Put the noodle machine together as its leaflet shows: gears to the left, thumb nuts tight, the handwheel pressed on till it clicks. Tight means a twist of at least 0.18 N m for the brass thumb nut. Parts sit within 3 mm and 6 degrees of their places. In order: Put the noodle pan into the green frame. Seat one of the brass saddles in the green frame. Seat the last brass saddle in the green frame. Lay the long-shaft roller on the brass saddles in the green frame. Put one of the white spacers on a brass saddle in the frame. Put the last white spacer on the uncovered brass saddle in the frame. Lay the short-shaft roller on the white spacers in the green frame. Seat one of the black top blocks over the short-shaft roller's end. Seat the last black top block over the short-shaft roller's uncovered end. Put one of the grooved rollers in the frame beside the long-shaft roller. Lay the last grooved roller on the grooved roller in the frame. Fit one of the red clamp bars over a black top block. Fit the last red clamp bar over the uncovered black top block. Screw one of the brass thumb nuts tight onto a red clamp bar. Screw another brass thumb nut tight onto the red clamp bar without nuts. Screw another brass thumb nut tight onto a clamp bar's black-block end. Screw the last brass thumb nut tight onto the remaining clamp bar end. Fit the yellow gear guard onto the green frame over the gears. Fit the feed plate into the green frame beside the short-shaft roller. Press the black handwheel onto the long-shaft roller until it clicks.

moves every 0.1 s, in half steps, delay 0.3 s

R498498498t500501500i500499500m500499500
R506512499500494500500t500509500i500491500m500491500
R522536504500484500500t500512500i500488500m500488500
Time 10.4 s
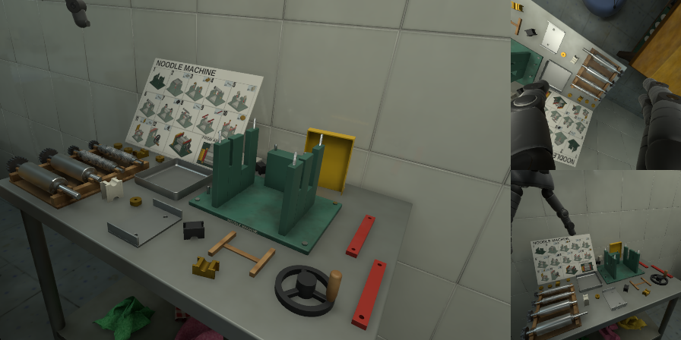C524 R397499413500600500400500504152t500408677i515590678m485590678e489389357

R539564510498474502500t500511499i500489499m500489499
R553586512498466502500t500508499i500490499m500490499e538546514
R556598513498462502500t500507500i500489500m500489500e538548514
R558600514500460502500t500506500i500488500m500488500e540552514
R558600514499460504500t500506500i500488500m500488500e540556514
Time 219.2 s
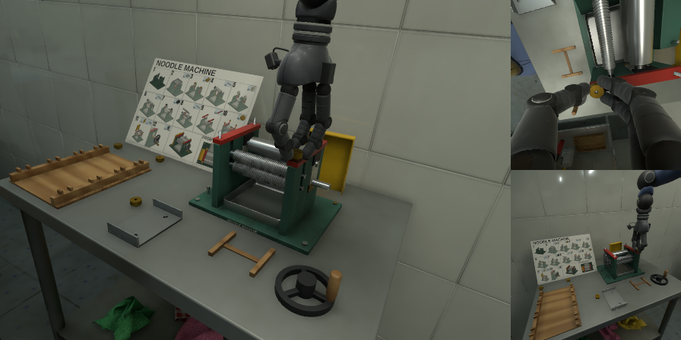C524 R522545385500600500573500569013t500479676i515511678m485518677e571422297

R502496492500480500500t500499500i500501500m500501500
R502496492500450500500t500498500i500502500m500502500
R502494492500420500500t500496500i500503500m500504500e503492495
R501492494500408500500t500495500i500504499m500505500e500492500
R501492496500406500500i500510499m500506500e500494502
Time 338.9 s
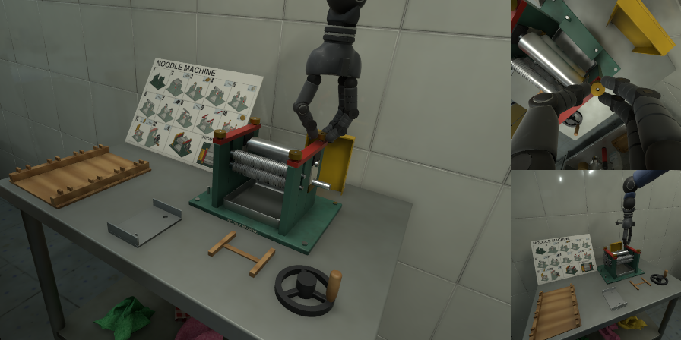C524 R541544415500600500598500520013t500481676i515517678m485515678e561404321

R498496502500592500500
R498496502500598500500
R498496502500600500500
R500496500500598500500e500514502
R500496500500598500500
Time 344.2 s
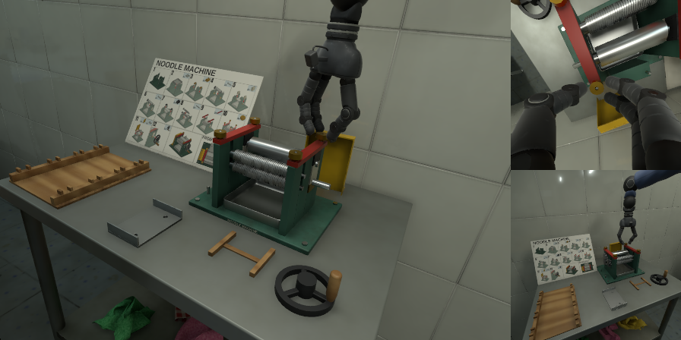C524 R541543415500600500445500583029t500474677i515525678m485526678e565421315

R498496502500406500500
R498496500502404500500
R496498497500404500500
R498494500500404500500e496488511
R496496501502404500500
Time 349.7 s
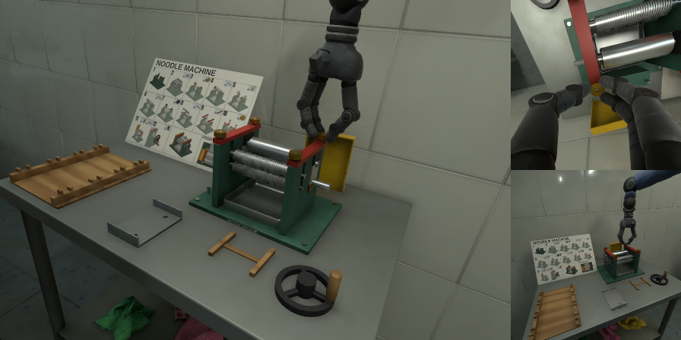C524 R541544414500600500440500580014t500480677i515515678m485518678e564421315

R498494500500594500500
R498494500500596500500e497506504
R498494500500596498500i500493498m500492497
R498494500500590498500
R498494500500584498500
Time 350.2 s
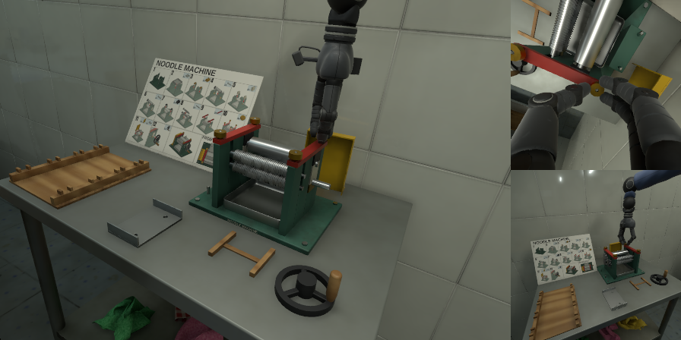C524 R541544414500600499525501597014t500480677i515514678m485518678e565424314

R498494500502560500500
R498494498502528500500
hold
hold
R498494498500492500500t500506498i500496499m500495498
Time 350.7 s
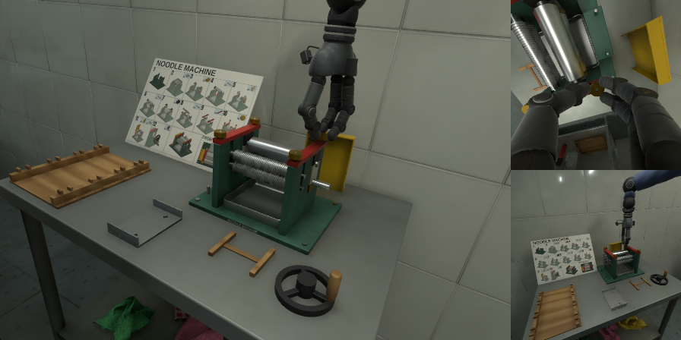C524 R541544415500600500580500559014t500480677i515514678m485518678e565426314

R498494498500482500500t500502499i500499499m500498499e496496509
R500494498500452500500t500499500i500501500m500501500
R501492496500420498500t500498500i500502500m500502500
R499492496500406498500t500497500i500503500m500504500
R498492498500406500500t500496500i500504500m500505500e499488506
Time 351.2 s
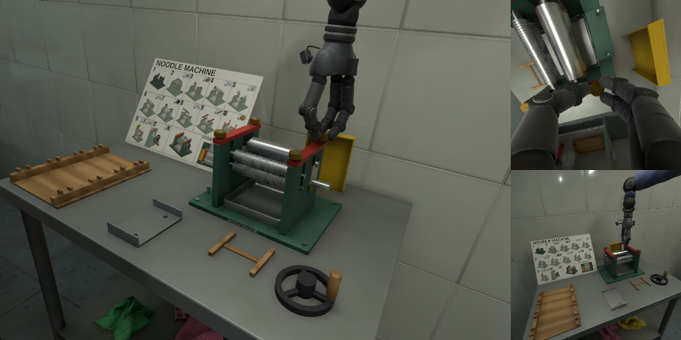C524 R541544415500600500576500565015t500479677i515515679m485518678e565426314

R500494498500404500500t500496500i500509499m500505500e499486506
R500494498500402500500i500507500
R498494498500404500500
R498498498500406500500i500501500
R500496498500404500500e496490511
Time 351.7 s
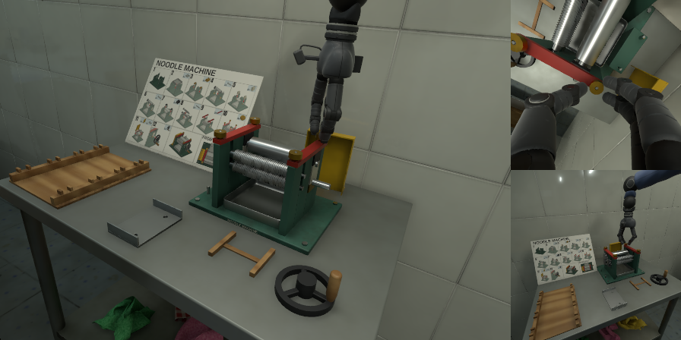C524 R541543415500600500497500600027t500474677i515522678m485523678e565423314

R500496500500404500500
R498496500500404500500
R498498498500404500500
R498496500500406500500e496492511
R498496500500404500500
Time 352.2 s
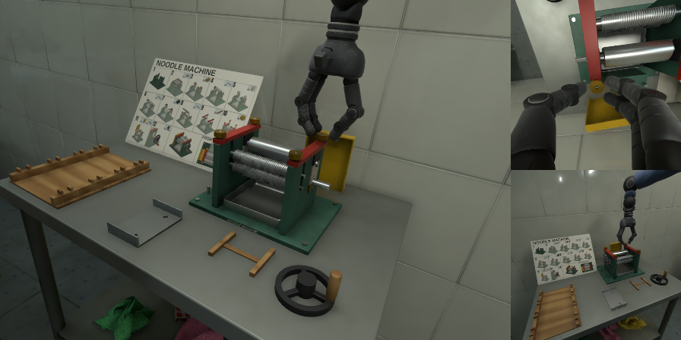C524 R542543415500600500419500559029t500473677i515525678m485525678e565420315

R498494502502404500500
R498494502502404500500e495488513
R496496499500404498500
R496496499500404498500
R496498499500404500500
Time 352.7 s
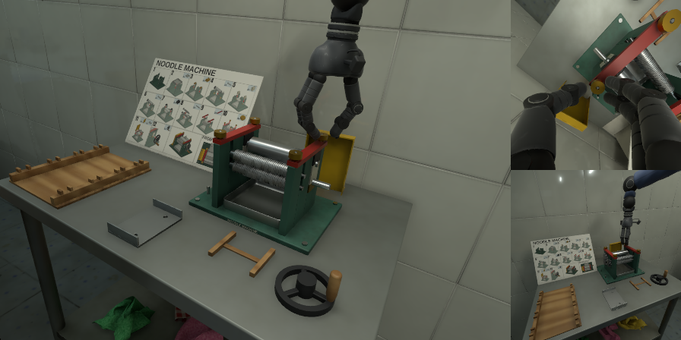C524 R542543415500600500402500482029t500473677i515525678m485525678e564418316

R496496499500404500500e494490509
R496496497502404500500
R496496499502404500500
R495498497500406500500e495490513
R495496497500406500500
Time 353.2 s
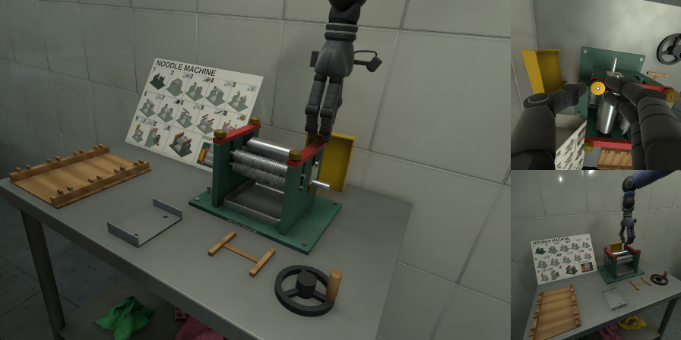C524 R541543416500600500463500407029t500473677i515525678m485525678e563415318

R494494499500404500500
R497496495500404500500
R496496497500404500500e496488509
R497496495500404500500
R495494497500402500500
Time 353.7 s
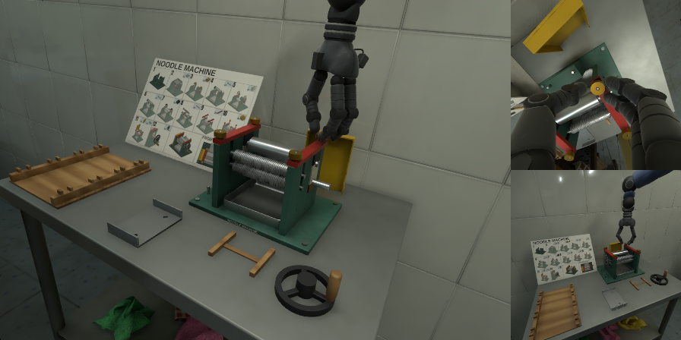C524 R541543416500600500542500409029t500473677i515525678m485525678e563411319

R497496495500406500500e494486511
R497496495500414500500
R497496495500428500500
R498496498500458500500
hold
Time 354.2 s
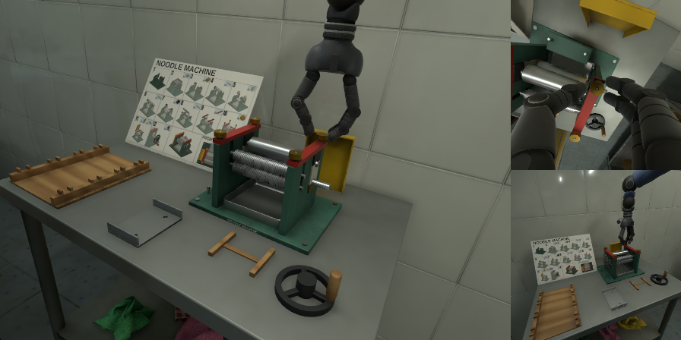C524 R541543415501600500599499486029t500473677i515525678m485525678e562407320

hold
R499498496t500502500i500499500
R499502496502502500500t500506500i500495500m500496501
R499504496502504502500
R498502498500506502500t500506500i500495500m500495500
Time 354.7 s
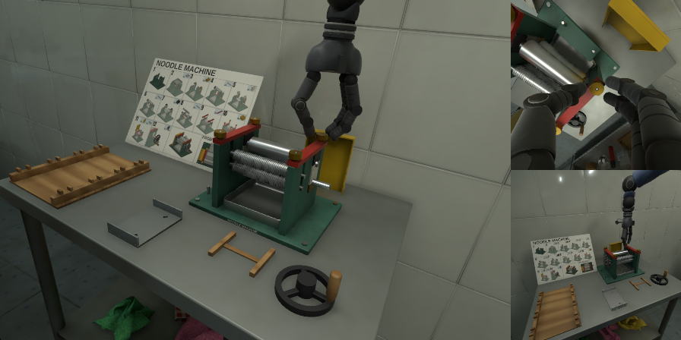C524 R541543415501600500599499512029t500473677i515525678m485525678e562406321

R498498500500506500500t500506500i500495500m500494500
R496496499500514500500t500501500i500495500m500494500
R498496500500528500500t500500499i500495500m500494500
R500496500500558500500t500503499i500499499m500498499e499506504
R498496500500584500500t500508498i500498499m500497498
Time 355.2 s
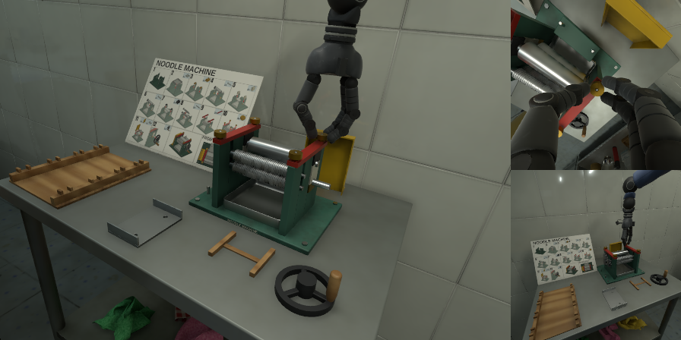C524 R541544415500600500600500507016t500480677i515518678m485518678e562407321

R498496500500596500500t500512496i500496498m500495497
R498496500500598498500t500513495i500494498m500492497
R500496500500600498500
R500496500500600500500i500494498e500514502
R500494498500598500500t500511496m500491497
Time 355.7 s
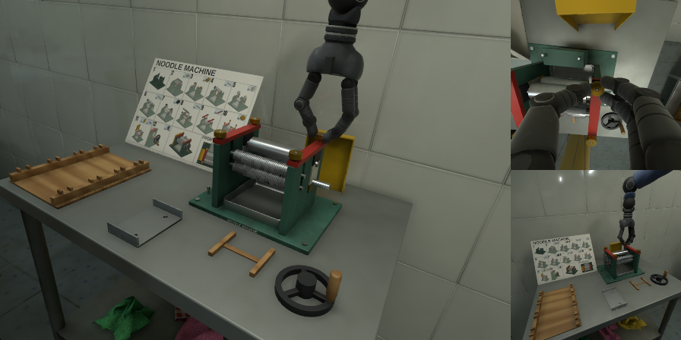C524 R541544415499600500582501443014t500481677i515516678m485517678e563409320

R500494498498598500500
R500496498500598500500
R500496498500596500500
R501494496500596500500e500508502
R500496498500594500500
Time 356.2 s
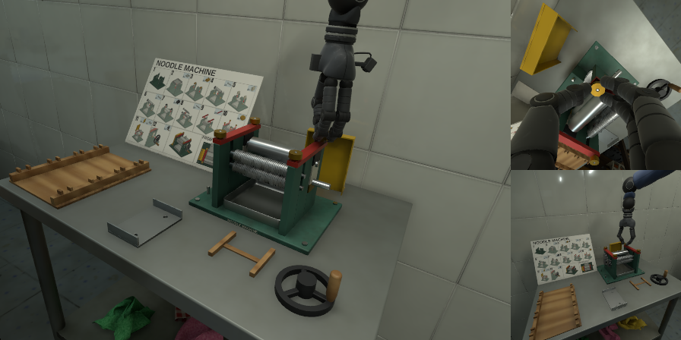C524 R541544416500600500502500400013t500482677i515516678m485518678e563413318

R498494498500594500500
R498494498500594500500
R499496496498594500500
R498494498498594500500e497514505
R498494498500594500500
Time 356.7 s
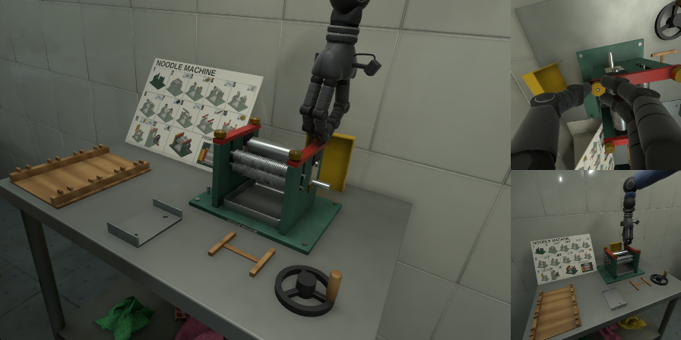C524 R542544415500600501429500430013t500482677i515517678m485518678e564416317

R496496497500594500500e500512502
R496494497500596500500
R496494497500596500500
R496496499500594500500e498508502
R496494499500594500500
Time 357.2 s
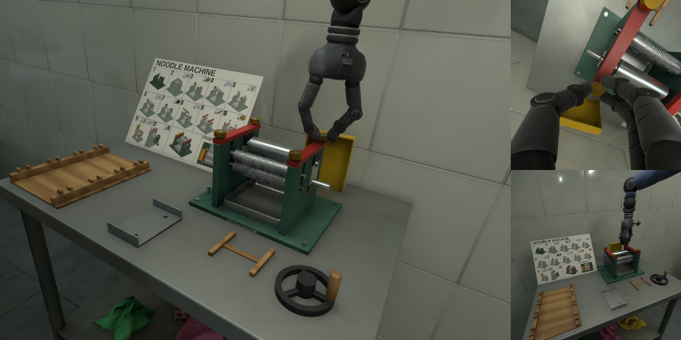C524 R542544415500600500402500520013t500482677i515517678m485518678e564420315

R496494499500596500500
R498494500500594500500
R498494500500594500500e497512505
R498494500500594500500
R498496502500594500500
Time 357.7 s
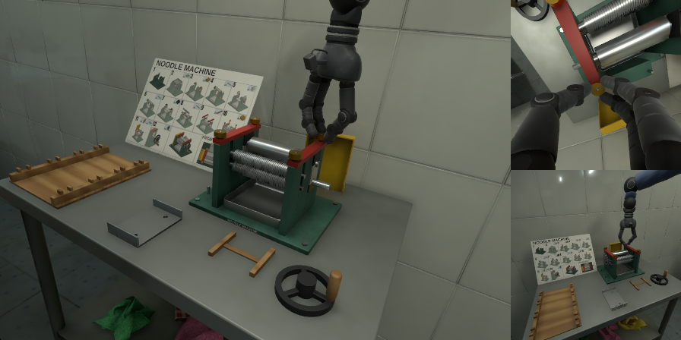C524 R542544414500600500455500589013t500482677i515517678m485517678e565422314

R498494502500594500500e497510505
R498494500500596500500
R498494500500590500500
R498494500500584500500
R498494500500560500500e499502504
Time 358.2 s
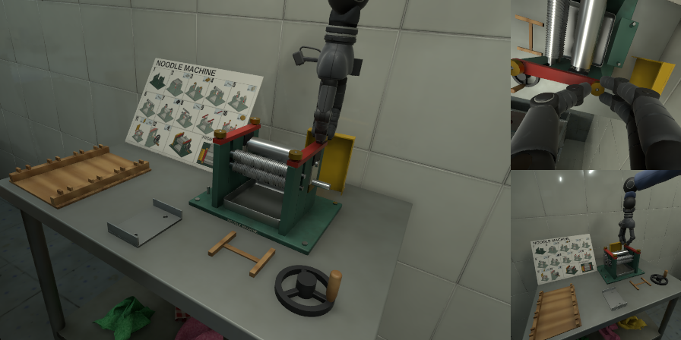C524 R541544414500600500541500591013t500481677i515516678m485517678e565425314

R500494500500528500500
hold
hold
hold
R498496498500500500500
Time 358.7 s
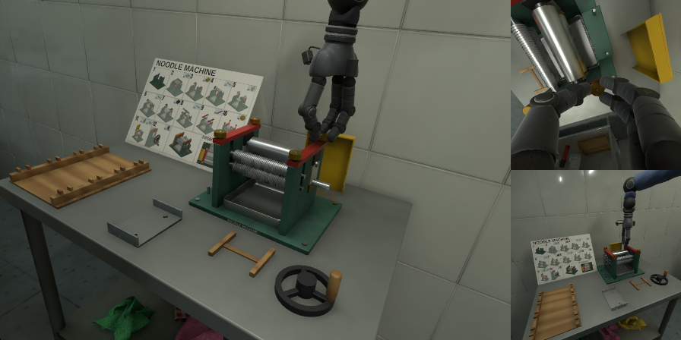C524 R541544415499600500582501557013t500481677i515516678m485517678e565426314

hold
hold
hold
hold
R498496498
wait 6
R498494498500494498500t500509497i500495498m500493497
R500494498500482498500t500503499i500498499m500498499
R500492498502452500500t500499500i500501500m500501500
R501490496502422500500t500498500i500502500m500502500
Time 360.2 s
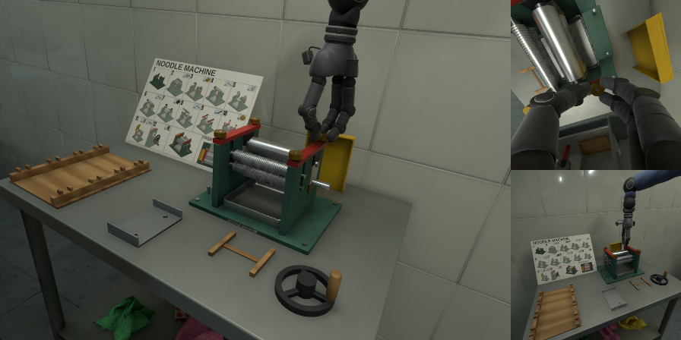C524 R541544415499600500582501557013t500481677i515516678m485517678e565426314

R501490496502406498500t500498500i500503500m500504500e498492508
R499492496500404498500t500497500i500504500m500505500e496490509
R498494498500406500500t500494499i500507500m500507500e496494507
R498496498500406500500t500496499m500505500
R500496498500406500500i500504500
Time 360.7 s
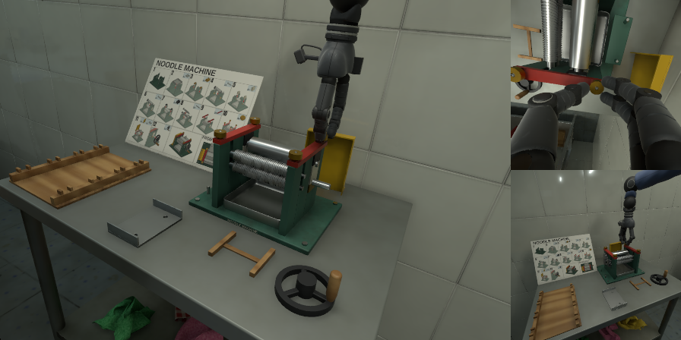C524 R541543414500600501534499594019t500478678i515519678m485519678e565425313

R500496498500404500500e496490507
R500496498502404500500
R498496500502406500500
R498496500500406498500e496494511
R498496500500406498500
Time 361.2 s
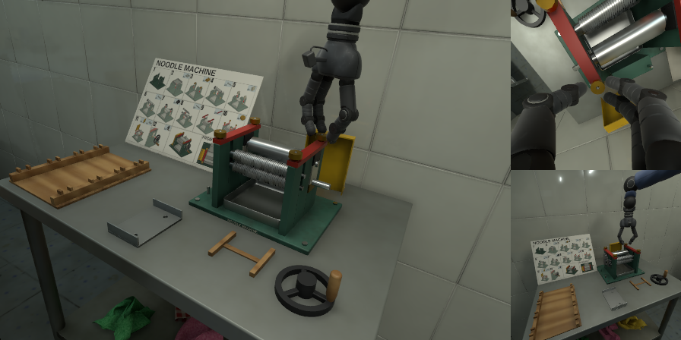C524 R542543414499600500447500585029t500473677i515525678m485525678e565422314

R498496500502404500500
R498496500502406500500e496486507
R498496500500406500500
R496494501500406498500
R496498499500406498500
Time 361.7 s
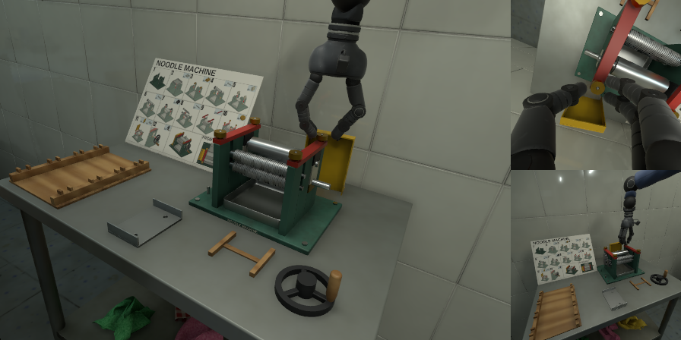C524 R542543415499600501401499512029t500473677i515525678m485525678e565420315

R498496500502406500500
R498496500502406500500
R496496499502406500500e496486511
R494496499500404500500
R494494499500406498500
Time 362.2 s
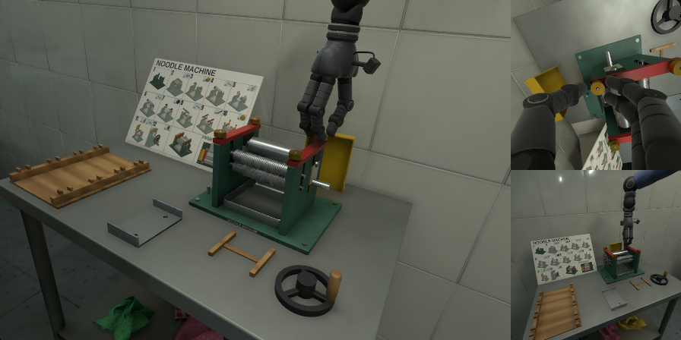C524 R542543415499600500429500430029t500473677i515525678m485525678e564417316

R496496499502406498500
R496496497502406500500e496488507
R495496495500404500500
R495496497500410500500
R495498497500420500500
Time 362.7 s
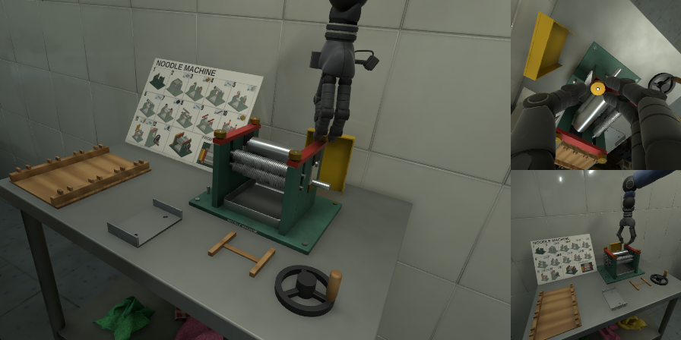C524 R541543416500600501511501401029t500473677i515525678m485525678e563414318

R496496497502446500500
R498496498502478500500
hold
hold
R496498497498504498500t500502500i500498500m500498500
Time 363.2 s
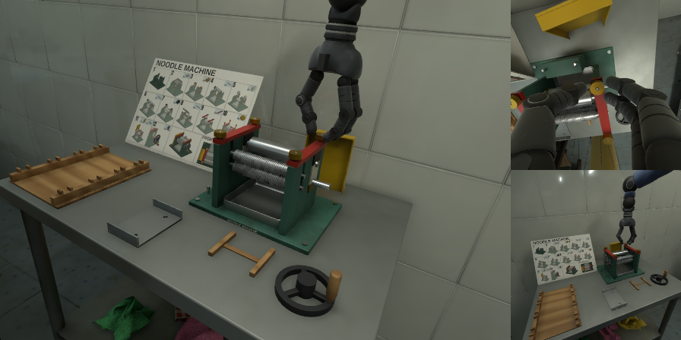C524 R541543415500600500571501430029t500473677i515525678m485525678e563411319

R495502497t500505500i500495500m500495500
R496500499500504500500i500495500m500495500
R498498500500506500500t500505500i500495500m500495500
R498496498500514500500t500505500i500495500m500495500
R496496497500528500500t500505500i500495500m500495500e495504507
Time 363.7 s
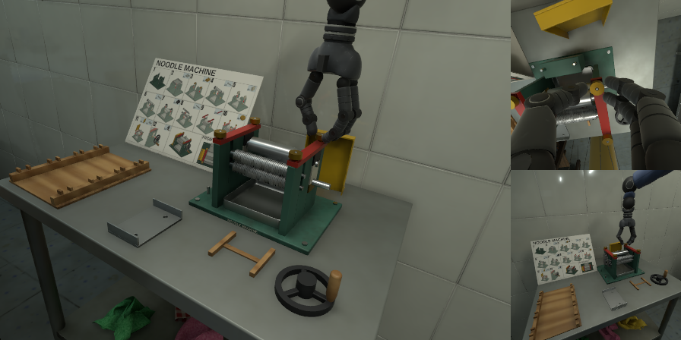C524 R541544415500600500570500429024t500476677i515522678m485522678e563411319

R498496498500556500500t500500499i500495500m500494500
R498496500500582498500t500504499i500498499m500497499
R500498498500594498500t500511496i500493497m500492497e498514502
R500496500500598500500t500518493i500488495m500488494
R500496500500598500500t500519492i500486495m500486494
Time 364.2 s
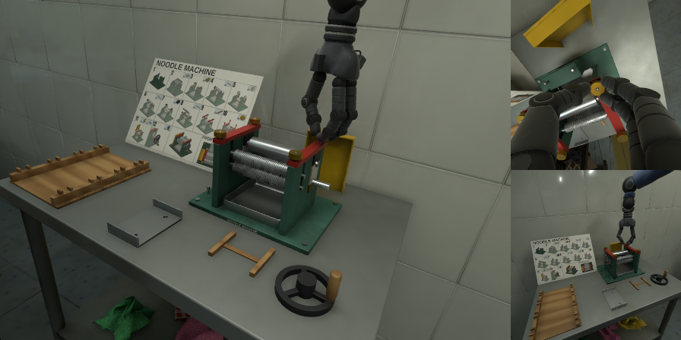C524 R541544416500600500543500410016t500479677i515517679m485518679e563412319

R500496498500596500500i500485494m500484493
R499496496500596500500
R499496496500596500500m500485494e500510502
R498496498498598500500
R498496498498598498500
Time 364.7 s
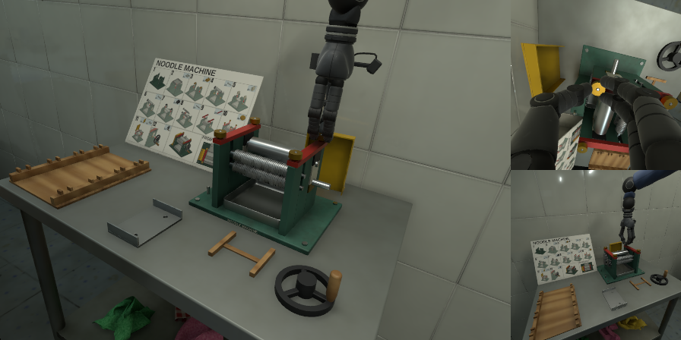C524 R542544416500600500454500411012t500483676i515516678m485517678e563416318

R498496498500596498500
R498496498500596500500e500514502
R498496498500598500500
R496494497500598500500
R496496497500598500500e498508502
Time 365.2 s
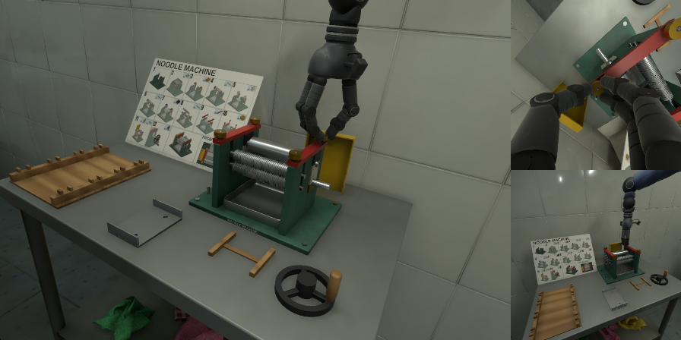C524 R542544415501600500404501473011t500483676i515516678m485517678e564419317

R498496498500592500500
R496496499500582498500
R498496500500570498500
R498496500502560500500
R498496500502556500500
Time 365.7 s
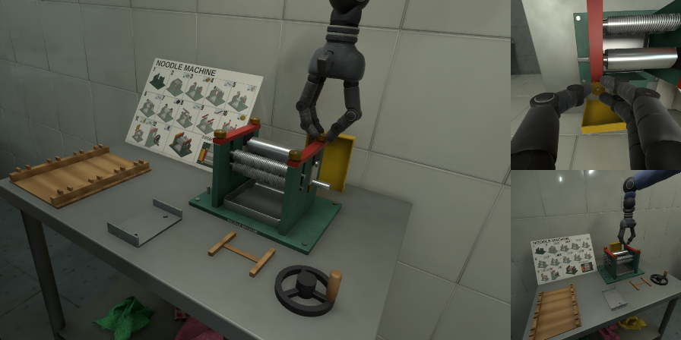C524 R542544414500600499425501566011t500483676i515516678m485517678e564421316

R498496500500556500500e499504504
R498496500500556500500
R498494500500556498500
R498496500500556498500
R498496500502556500500
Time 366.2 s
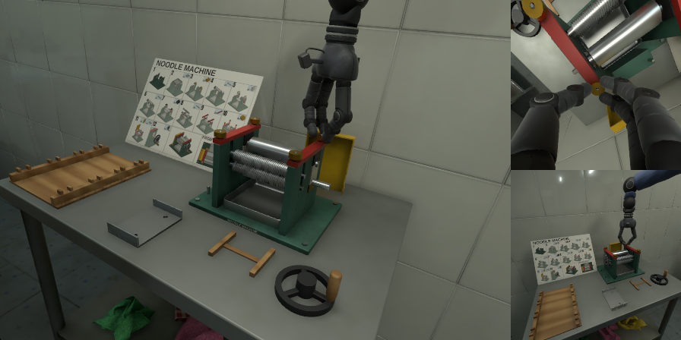C524 R541544414500600499472501596011t500482676i515515677m485517678e564423315

R498496500502556500500i500488495
R498496498500556500500e497504504
R498496500500546500500
R500496500500532498500
R500498498500524498500i500491497m500484494
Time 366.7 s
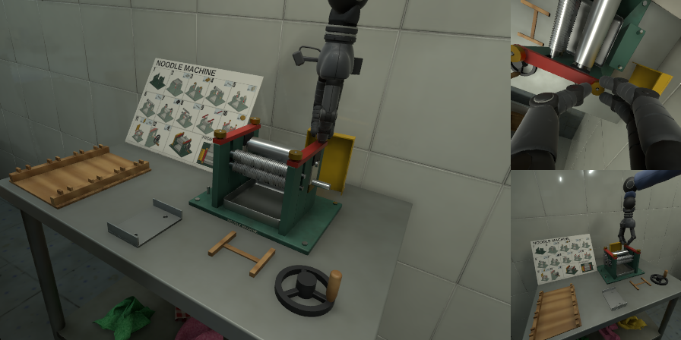C524 R541544414500600500523500597012t500482676i515515677m485517678e565425314

R500500498500520498500
R503500496500518500500t500515494i500495498
R503500496500518500500t500510496i500499499m500487495
R503502496500528498500t500504499i500502500m500490496
R501504496500544498500t500501501i500499500m500494498
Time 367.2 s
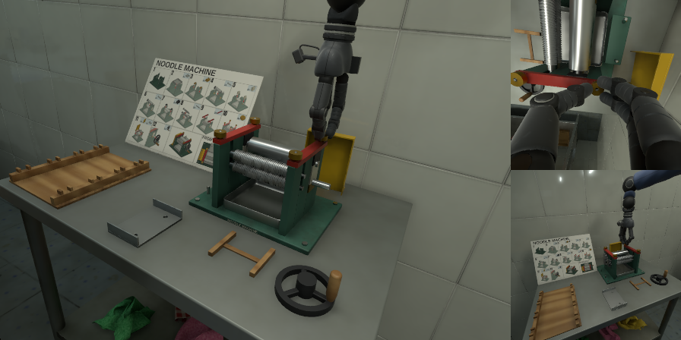C524 R540543415500600499548501588008t500484675i515511676m485518678e564425315

R501504496500554498500t500501501
R501506494500554498500e500504502
R501506494500542498500
hold
Rt500497502i500505501m500495499
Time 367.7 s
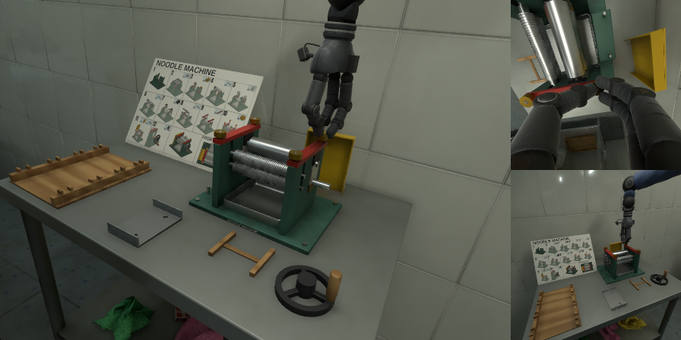C524 R540543415500600499572501569000t500490673i515508676m485516678e564426315

R504506493500502498500
hold
R498496498500500500500
hold
Rt500499501i500501501m500495499
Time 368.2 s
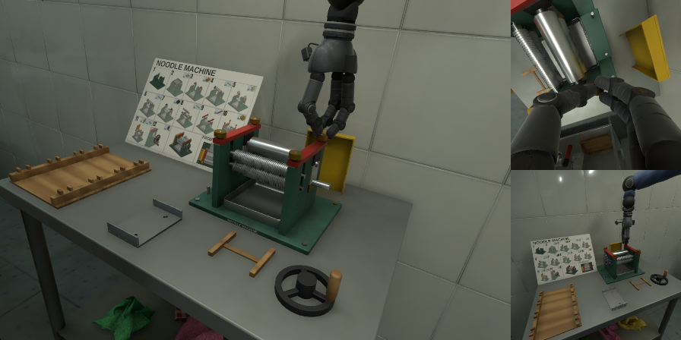C524 R540543415500600500584500555000t500490673i515507676m485517678e565426315

hold
hold
R496496497t500501500i500499499m500495498
Ri500498499
Rt500502500i500498499m500494498
Rt500503499i500498499m500493498
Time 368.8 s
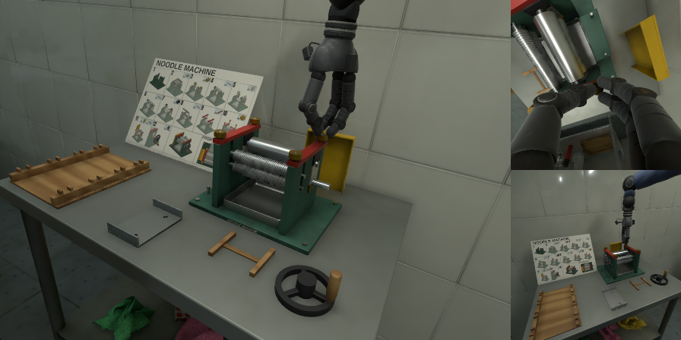C524 R540542415500600500584500554002t500489674i515511677m485515678e565426314

R498496498
Rt500504498i500498499m500492497
Rt500505498i500497500m500492497
Rt500506498m500491497
Ri500498500
Rt500501499i500503500m500496498
Rt500491501i500512502m500504499
Rt500485502i500517503m500510500
Rt500484502i500515502m500512500
R496496497m500508501
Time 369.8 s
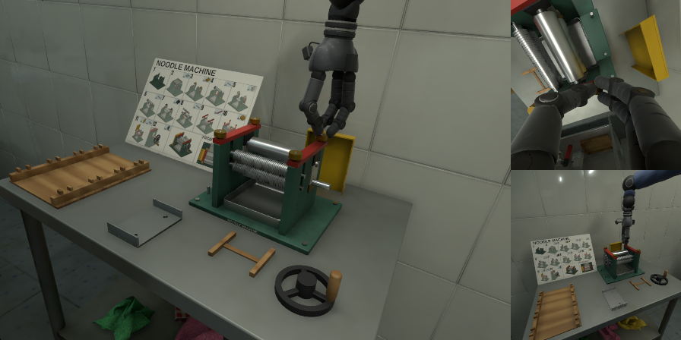C524 R540542415500600500584500555000t500489675i515507676m485514678e565426315

Rt500497500
Ri500501500
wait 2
R503504495500496498500
R508510491500484498500
R508510491500452498500
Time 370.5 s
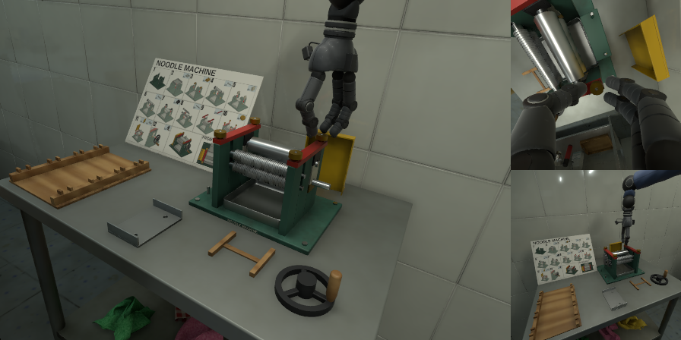C524 R540542415500600500584500555029t500473677i515525678m485525678e565426315

R503506495500420500500
R499500496500408500500e499494506
R498496498500406500500
R500496498500406500500
R501498496500406500500e497492505
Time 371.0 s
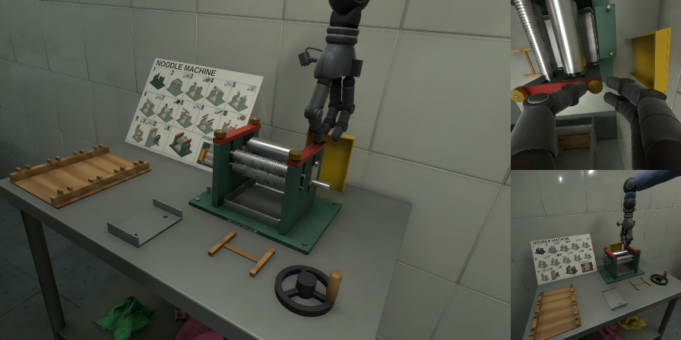C524 R542545414501600500560500580029t500474677i515525678m485525678e565426314

R501498496500404500500
R498496500500406500500
R498498500500412500500
R498494500500424500500e497490505
R498496498500448500500
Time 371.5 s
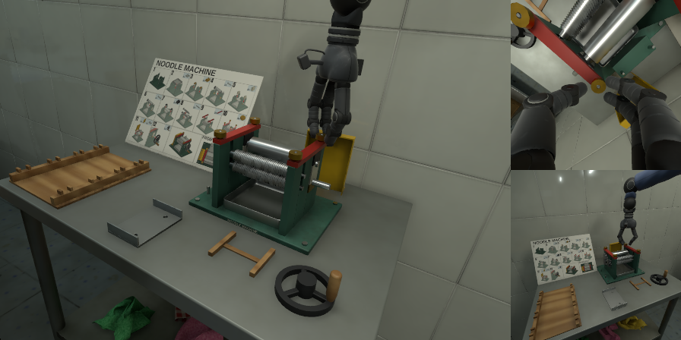C524 R543545414501600500475500597029t500474676i515525678m485525678e565423314

R498496498500476500500
hold
hold
R496492501500502500500t500505500m500494499
R495488503502504500500
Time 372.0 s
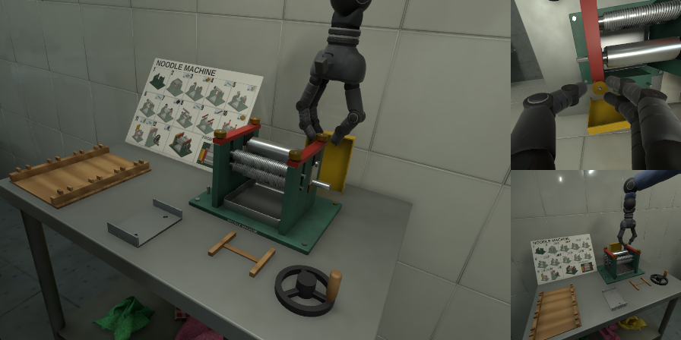C524 R543545414501600500426501567029t500474676i515526678m485525678e565421315

R495490503502506500500m500494500
R498494500500508500500t500505500m500496500
R498496498500514500500m500496500
R496498497500528500500t500504500m500495500
R497498495500554500500t500499500m500495500
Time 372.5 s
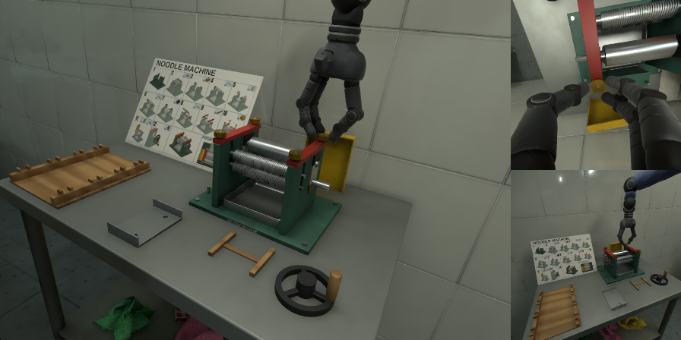C524 R543544415500600501427500569022t500478676i515525678m485520678e565421315

R495496497500580500500t500499500m500495500
R495496497500588500500m500495500e497510504
R495496497500582500500m500495500
R494498499500570500500m500495500
R494498499500560500500t500504499i500497499m500499499
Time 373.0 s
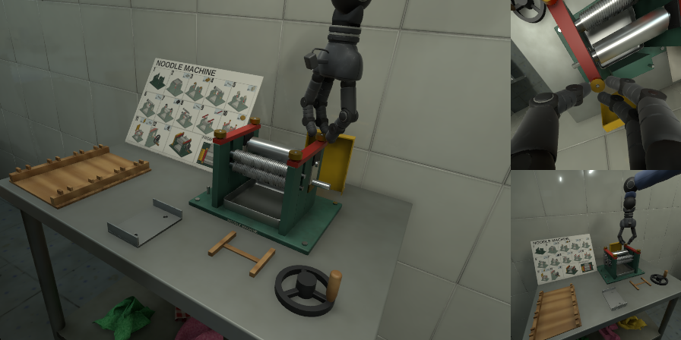C524 R543544415500600500461500592017t500480677i515525678m485513678e565423314

R494496499500556500500t500511496i500492498m500494497
R494496499500556500500t500518493i500487496m500489495e499504506
R494496501500554500500t500520492i500487496m500489495
R493494505502554500500t500518492
R493494507502556500500m500496498
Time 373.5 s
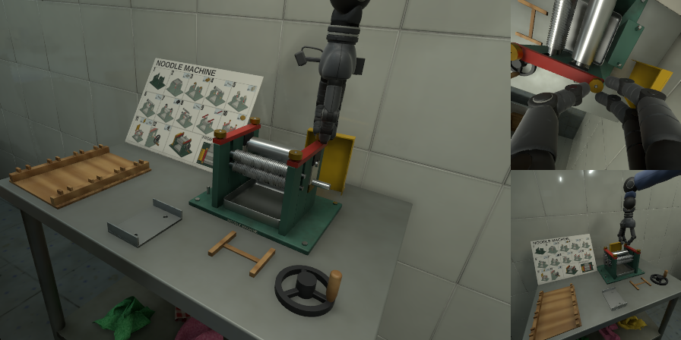C524 R542544415500600500520500598015t500479677i515524678m485509678e565425314

R495496507502556500500t500516493m500498499
R498498508500546500500t500515494i500491497m500500499
R501500506500530500500t500508497i500497499m500501500
R499502506502520498500t500506498i500499499m500503501
R499502506502518498500m500502501
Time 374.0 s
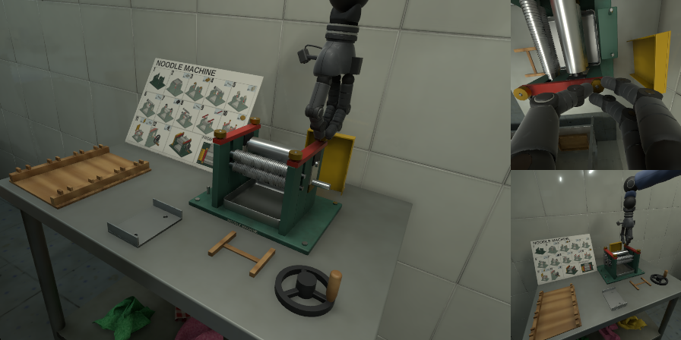C524 R541544414500600500566500575002t500484675i515518676m485499673e565426314

R499502506502518498500t500509497i500497499m500500501e497502504
R498502508502518500500
R498504508502512500500t500510497i500496500m500498500
hold
Rt500510496i500495499m500497498
